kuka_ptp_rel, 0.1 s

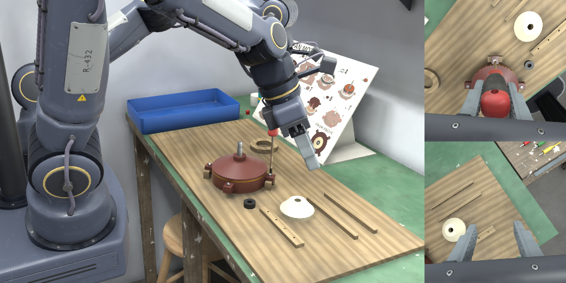R joints 8 9 10 113 130 -45 59, 465 -303 224, 38 -21 -90, -50 -87 0, 52. L joints -12 63 47 57 125 -91 2, 544 -57 211, 0 0 -100, -78 -63 0, 33. Torso joints 512. Base. Camera 9 -875 568, 38 83 -41, 91 -42 0

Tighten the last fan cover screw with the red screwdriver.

L: PTP_REL {A1 -0.53, A2 -0.48, A3 -1.65, A4 0.13, A5 1.37, A6 0.67, A7 12.22}
L: GRIP(0.9)
